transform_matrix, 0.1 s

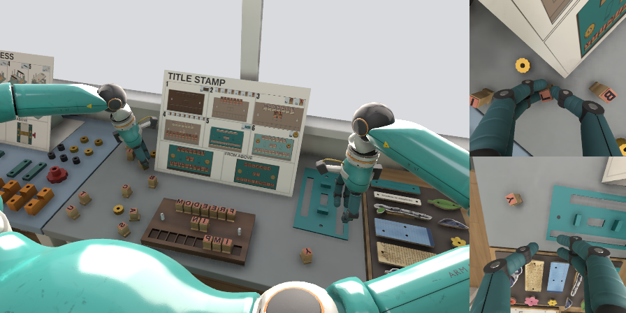R 466 -321 904, 0 0 -100, 99 15 0, 28, tips 0 -23 145, 12 22 147, -12 22 147. L 585 250 833, 19 -11 -97, -77 -63 -8, 8, tips 0 12 144, 12 -10 144, -12 -16 147. Base. Camera -77 -196 1451, 76 19 -63, 25 -97 1
right matrix: -0.149 0.989 -0.001 0.466 0.989 0.149 -0.005 -0.321 -0.005 -0.002 -1.000 0.904; gripper: 0.028; thumb: 0.000 -0.023 0.145; index: 0.012 0.022 0.147; middle: -0.012 0.022 0.147
left matrix: 0.610 -0.769 0.193 0.585 -0.765 -0.635 -0.110 0.250 0.208 -0.081 -0.975 0.833; gripper: 0.008; thumb: 0.000 0.012 0.144; index: 0.012 -0.010 0.144; middle: -0.012 -0.016 0.147
base: 0.000 0.000 0.000

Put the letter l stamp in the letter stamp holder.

right index: 0.012 0.022 0.146
left matrix: 0.610 -0.769 0.193 0.585 -0.765 -0.634 -0.111 0.250 0.208 -0.080 -0.975 0.836; gripper: 0.000; thumb: 0.000 0.010 0.144; index: 0.012 -0.011 0.145; middle: -0.012 -0.010 0.145
